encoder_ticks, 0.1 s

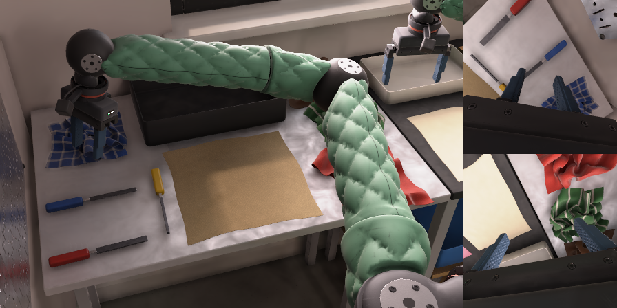R joints 104 28 -87 100 -77 97 -106, 740 4 185, 0 0 -100, 0 100 0, 110. L joints 93 -8 75 104 79 93 42, 574 728 171, -10 17 -98, 64 77 7, 47. Torso joints 547. Camera -356 519 943, 75 -7 -66, -9 -100 0
3226,2363,1055,3188,1171,3147,837,110,3111,1962,2905,3231,2949,3108,2530,47,547

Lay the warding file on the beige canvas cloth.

3226,2363,1055,3188,1171,3147,836,110,3100,1962,2911,3235,2967,3077,2440,47,547
